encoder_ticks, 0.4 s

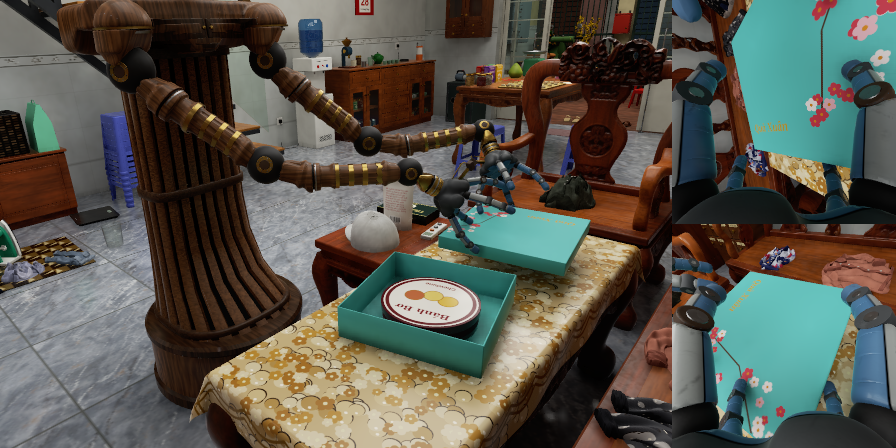R joints -34 48 -20 44 8 -31 155, 837 437 185, 62 59 -52, 6 -70 -72, 195, tips 0 -110 179, 109 0 179, 0 114 177, -109 -1 179. L joints 41 44 4 55 43 -85 -14, 814 655 179, 63 -37 -68, -74 -56 -38, 195, tips 0 110 179, 110 0 179, 0 -110 179, -113 0 177. Torso joints 186. Camera 1457 -853 714, -65 66 -37, 72 69 -4
1664,2597,1816,2545,2138,1693,3811,195,0,-110,179,109,0,179,0,114,177,-109,-1,179,2519,2551,2088,2673,2535,1080,1886,195,0,110,179,110,0,179,0,-110,179,-113,0,177,186

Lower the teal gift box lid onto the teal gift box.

1662,2597,1814,2539,2147,1711,3814,188,0,-110,179,109,0,179,-6,86,185,-110,2,179,2514,2551,2097,2666,2541,1078,1886,195,0,110,179,110,0,179,0,-110,179,-87,6,185,187
